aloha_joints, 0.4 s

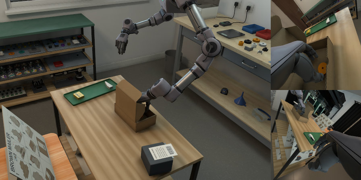R joints -24 25 96 -100 58 92, 292 -191 915, 10 23 -97, 41 88 25, 47, tips 15 16 125, 23 78 126, 5 78 126, -11 40 66, -27 38 59. L joints -38 41 80 -67 27 84, 235 415 842, 5 -2 -100, -86 51 -5, 52, tips 15 -13 125, 24 -80 125, 5 -81 125, -11 -40 66, -27 -38 59. Torso joints 624. Base. Camera 438 1592 1742, -12 -83 -54, -99 11 4
[-0.669, 0.723, 1.398, -1.164, 0.471, 1.463, 0.54, 0.015, -0.013, 0.125, 0.024, -0.080, 0.125, 0.005, -0.081, 0.125, -0.011, -0.040, 0.066, -0.027, -0.038, 0.059, -0.412, 0.444, 1.679, -1.748, 1.004, 1.610, 0.49, 0.015, 0.016, 0.125, 0.023, 0.078, 0.126, 0.005, 0.078, 0.126, -0.011, 0.040, 0.066, -0.027, 0.038, 0.059, 0.624, 0.000, 0.000, 0.000]

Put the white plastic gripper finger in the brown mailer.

[-0.795, 0.841, 1.667, -1.261, 0.454, 1.512, 0.54, 0.015, -0.013, 0.125, 0.024, -0.081, 0.125, 0.005, -0.080, 0.125, -0.012, -0.041, 0.065, -0.027, -0.038, 0.059, -0.412, 0.444, 1.681, -1.749, 1.004, 1.611, 0.49, 0.015, 0.016, 0.125, 0.023, 0.078, 0.126, 0.005, 0.078, 0.126, -0.011, 0.040, 0.066, -0.027, 0.038, 0.059, 0.624, 0.000, 0.000, 0.000]
